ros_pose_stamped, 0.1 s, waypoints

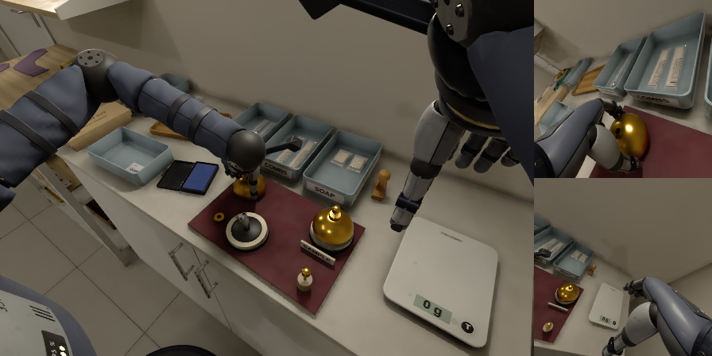R 501 -245 1204, 0 0 -100, 100 0 0, 96, tips 15 -12 123, 21 106 124, 4 106 125, -13 107 122, -28 104 102. L 553 123 896, -1 0 -100, -46 -89 0, 79, tips 15 -2 125, 24 -95 125, 6 -96 126, -10 -40 63, -21 -39 57. Camera 265 -272 1409, 46 52 -72, 71 -70 -5
right_pose: {position: {x: 0.5014, y: -0.2452, z: 1.2043}, orientation: {x: -0.707, y: -0.707, z: 0.000, w: 0.001}}
right_gripper: {position: 0.0960}
right_thumb: {thumb_x: 0.0149, thumb_y: -0.0120, thumb_z: 0.1231}
right_index: {index_x: 0.0211, index_y: 0.1056, index_z: 0.1242}
right_middle: {middle_x: 0.0039, middle_y: 0.1063, middle_z: 0.1253}
right_ring: {ring_x: -0.0125, ring_y: 0.1067, ring_z: 0.1216}
right_little: {little_x: -0.0281, little_y: 0.1043, little_z: 0.1022}
left_pose: {position: {x: 0.5529, y: 0.1228, z: 0.8962}, orientation: {x: 0.971, y: -0.237, z: -0.003, w: 0.000}}
left_gripper: {position: 0.0786}
left_thumb: {thumb_x: 0.0146, thumb_y: -0.0018, thumb_z: 0.1245}
left_index: {index_x: 0.0240, index_y: -0.0948, index_z: 0.1253}
left_middle: {middle_x: 0.0064, middle_y: -0.0959, middle_z: 0.1256}
left_ring: {ring_x: -0.0099, ring_y: -0.0399, ring_z: 0.0625}
left_little: {little_x: -0.0207, little_y: -0.0390, little_z: 0.0567}

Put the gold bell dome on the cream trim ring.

right_pose: {position: {x: 0.5003, y: -0.2448, z: 1.2049}, orientation: {x: -0.709, y: -0.706, z: 0.000, w: 0.000}}
left_pose: {position: {x: 0.5389, y: 0.1085, z: 0.9462}, orientation: {x: 0.958, y: -0.287, z: 0.000, w: 0.000}}
left_gripper: {position: 0.0643}
left_thumb: {thumb_x: 0.0158, thumb_y: -0.0209, thumb_z: 0.1246}
left_index: {index_x: 0.0229, index_y: -0.0820, index_z: 0.1261}
left_middle: {middle_x: 0.0064, middle_y: -0.0890, middle_z: 0.1258}
left_ring: {ring_x: -0.0098, ring_y: -0.0404, ring_z: 0.0585}
left_little: {little_x: -0.0204, little_y: -0.0396, little_z: 0.0544}
